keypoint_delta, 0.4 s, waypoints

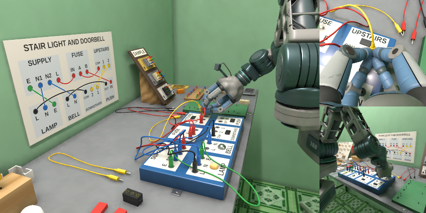R 167 320 872, -75 66 5, 51 54 67, 2, tips 0 -12 158, 13 0 159, 0 9 157, -9 0 157. Base. Camera 396, -2 33 94, 100 5 0

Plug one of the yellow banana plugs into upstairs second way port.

R502505499503502506498497500t500515491i477500486m500482489r519500488 B500500500
